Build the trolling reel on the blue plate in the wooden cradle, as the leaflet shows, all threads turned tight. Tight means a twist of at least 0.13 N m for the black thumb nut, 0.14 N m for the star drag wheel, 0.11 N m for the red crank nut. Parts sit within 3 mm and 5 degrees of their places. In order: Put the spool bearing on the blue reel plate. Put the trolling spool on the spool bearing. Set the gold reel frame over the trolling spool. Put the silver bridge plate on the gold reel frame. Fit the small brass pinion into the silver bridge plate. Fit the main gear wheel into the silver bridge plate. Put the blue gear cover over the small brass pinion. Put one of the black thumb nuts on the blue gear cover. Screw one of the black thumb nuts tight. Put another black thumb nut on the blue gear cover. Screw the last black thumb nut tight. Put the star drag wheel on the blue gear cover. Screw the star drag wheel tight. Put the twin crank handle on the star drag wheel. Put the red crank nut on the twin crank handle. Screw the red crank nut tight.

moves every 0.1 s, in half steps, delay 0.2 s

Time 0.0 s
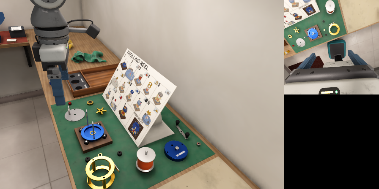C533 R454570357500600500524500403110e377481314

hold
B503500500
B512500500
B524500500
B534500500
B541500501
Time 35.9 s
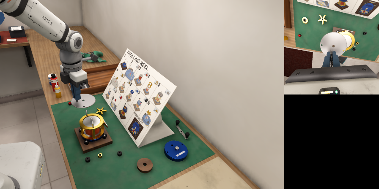C533 R445614409500600500574500432007e414502341

R528534470
R513528484
R505516496
hold
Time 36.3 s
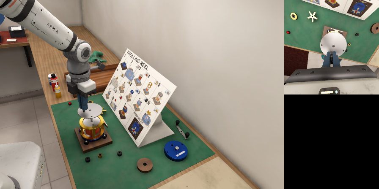C533 R452619400500600500577500436007e415501338

hold
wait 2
R500504500
R500510500
R501514498
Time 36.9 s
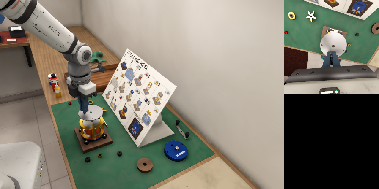C533 R453621400500600500577500436007e416502339

R500512500
R500514500
R500518500
R500524500
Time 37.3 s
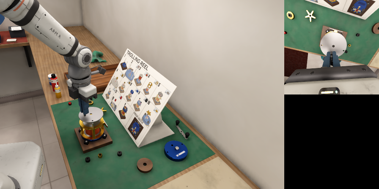C533 R453623400500600499577500436007e417502341

R500528500
R500526500
R500520500
R498514499
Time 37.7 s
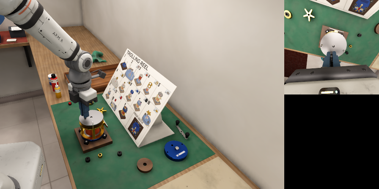C533 R453628400500600500577500436007e419503344

R498508499
R500504500
hold
hold
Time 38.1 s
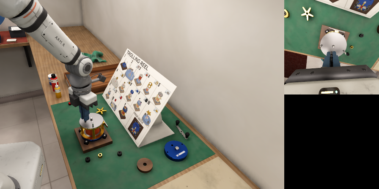C533 R452631400500600500577500436007e420504346

R500502500500500500512
hold
hold
hold
hold
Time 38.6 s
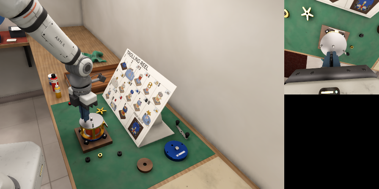C533 R452631400500600500577500436016e420504346

hold
R502488501
R500466500
R501446498
R501434498
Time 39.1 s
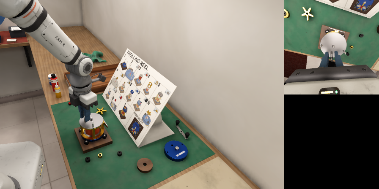C533 R453629400500600500577500436019e419503344

R508436490500498500513
R520448477500496500500
R535476457500492500500
R547506443500486500500
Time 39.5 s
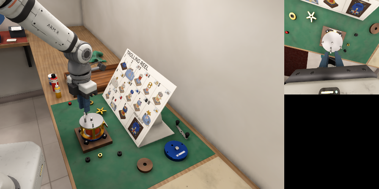C533 R454616398500600500578500437029e414501335

R552540437500480500500
R551570436500472500500
R545594443498468499500
R538608452498470499500
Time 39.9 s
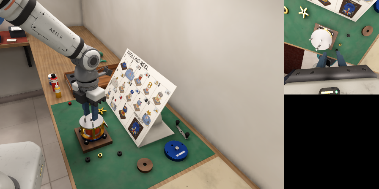C533 R463620387500600500584501446032e416501333

R525608466498476499500
R516598479501482498500
R508576489501490498500
R503552495
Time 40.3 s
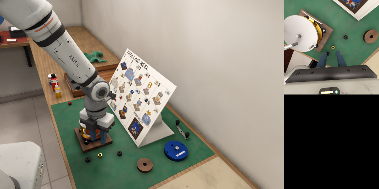C533 R470644378499600500593500464032e432506345

R501528498
hold
R500502500
hold
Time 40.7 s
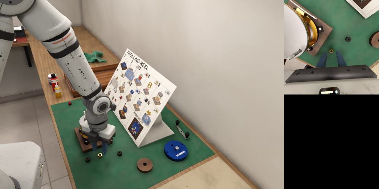C533 R470651377500600500594500465032e438510349

hold
hold
R500516500
R499532502
R499538502
